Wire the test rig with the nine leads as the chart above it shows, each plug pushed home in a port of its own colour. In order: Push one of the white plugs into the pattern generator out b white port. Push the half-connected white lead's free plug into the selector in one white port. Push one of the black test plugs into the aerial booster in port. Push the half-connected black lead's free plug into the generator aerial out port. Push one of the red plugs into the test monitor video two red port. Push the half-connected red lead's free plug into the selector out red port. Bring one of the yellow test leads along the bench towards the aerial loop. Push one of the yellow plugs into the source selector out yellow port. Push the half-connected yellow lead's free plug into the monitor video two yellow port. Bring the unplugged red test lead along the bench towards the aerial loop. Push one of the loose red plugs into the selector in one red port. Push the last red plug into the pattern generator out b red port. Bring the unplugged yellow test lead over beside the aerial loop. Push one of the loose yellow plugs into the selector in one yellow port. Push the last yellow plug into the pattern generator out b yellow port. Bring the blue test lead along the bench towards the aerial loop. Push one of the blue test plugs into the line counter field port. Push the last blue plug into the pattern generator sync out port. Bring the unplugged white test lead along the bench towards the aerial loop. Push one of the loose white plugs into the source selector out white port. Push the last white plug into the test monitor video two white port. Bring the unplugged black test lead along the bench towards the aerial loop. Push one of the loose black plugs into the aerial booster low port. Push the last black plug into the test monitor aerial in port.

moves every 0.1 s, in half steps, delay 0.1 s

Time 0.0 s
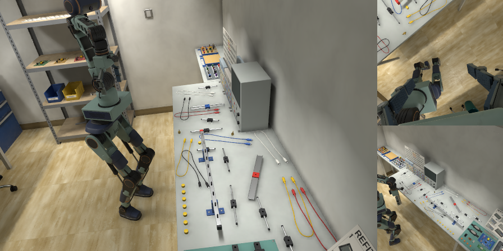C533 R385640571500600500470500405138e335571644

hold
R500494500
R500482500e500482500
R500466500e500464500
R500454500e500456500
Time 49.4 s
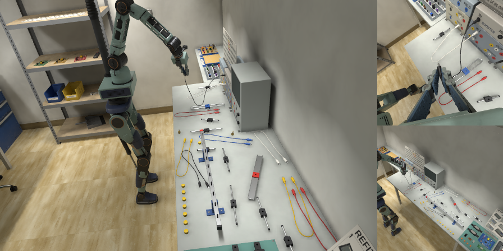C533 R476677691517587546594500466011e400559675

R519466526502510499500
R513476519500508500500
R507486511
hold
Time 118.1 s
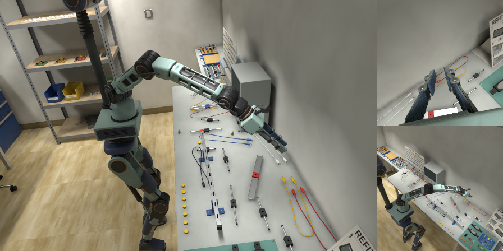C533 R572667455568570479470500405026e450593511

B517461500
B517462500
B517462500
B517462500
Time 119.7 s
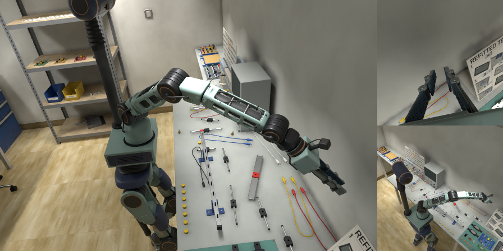C533 R600667401568570478470500405026e478593456

B505487500
B504490500
B504493500
B503495500
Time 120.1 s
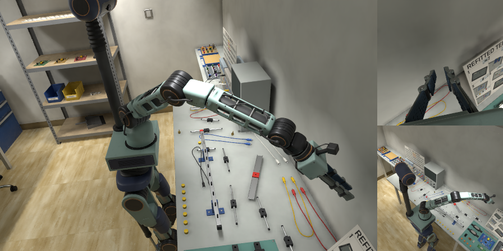C533 R602667395568570478470500405026e481593451

hold
hold
hold
hold
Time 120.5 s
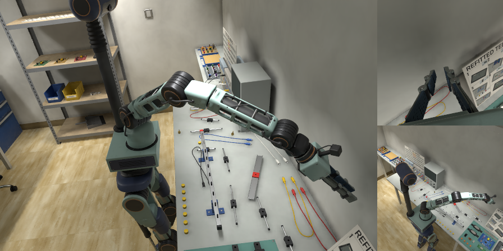C533 R603667394568570478470500405026e481593450

hold
hold
R501514498
R503532495
R503556495
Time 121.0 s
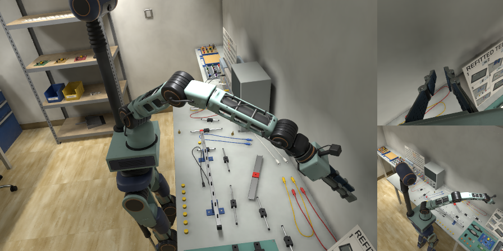C533 R603668394568570478470500405026e482594449

R501574498
R499582498
R499586498
R500582500
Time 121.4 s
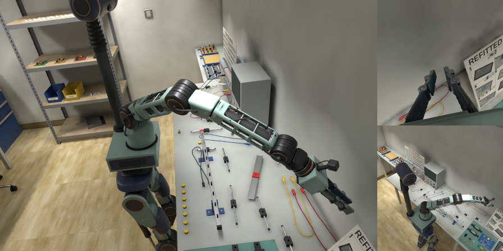C533 R604682393568570479470500405026e484600446

R500582500
R500582500
R499584498
R499582498
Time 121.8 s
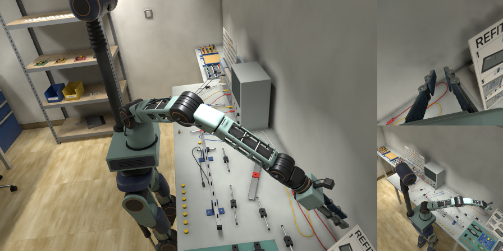C533 R604701393568570478470500405026e487610443

R500580500
R500578500
R500572500
R498560501
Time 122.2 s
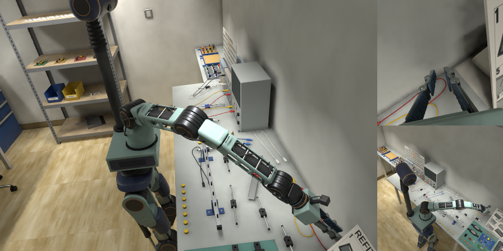C533 R604718393568570479470500405026e489622440

R500540500
R500520500
hold
hold
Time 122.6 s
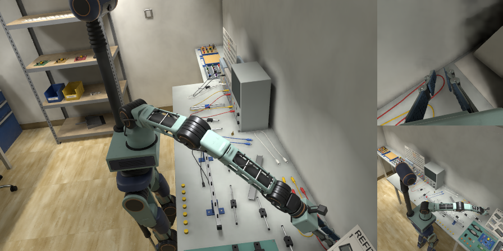C533 R604728393568570478470500405026e490630439

hold
R498520501500500500497
R498540501500500500497
R498550501
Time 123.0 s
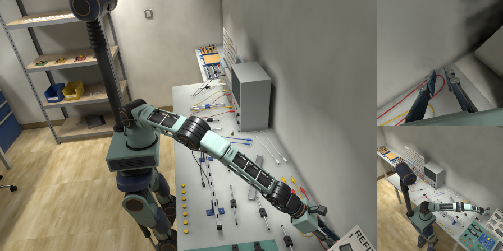C533 R604729393568570478470500405026e490631439

R498548501
R496540501
R498530501
R500516500
